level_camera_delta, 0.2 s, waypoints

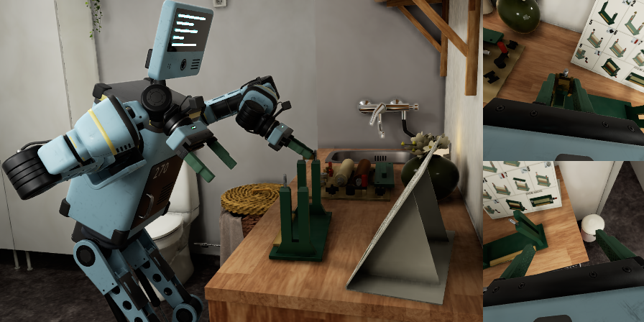R -62 241 1044, 65 71 -26, -38 0 -93, 110. L 182 292 1415, 80 57 -19, -24 1 -97, 31. Base. Camera 1381, -1 21 98, 100 6 0

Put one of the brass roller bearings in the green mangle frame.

R500500500500499500500 L499534501500501500497 B500500500
